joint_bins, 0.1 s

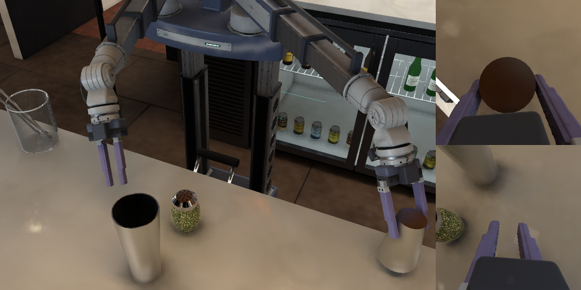R joints -19 110 156 15 -56 0, 789 144 1192, 46 39 -80, 32 -91 -26, 24. L joints 45 136 170 0 -53 0, 651 772 1191, 42 42 -80, 71 -71 0, 63. Torso joints 893. Camera 1365 682 1907, -70 -34 -63, -43 90 -1

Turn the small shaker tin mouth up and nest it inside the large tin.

128 127 127 130 131 127 75 128 128 128 128 129 128 172 136
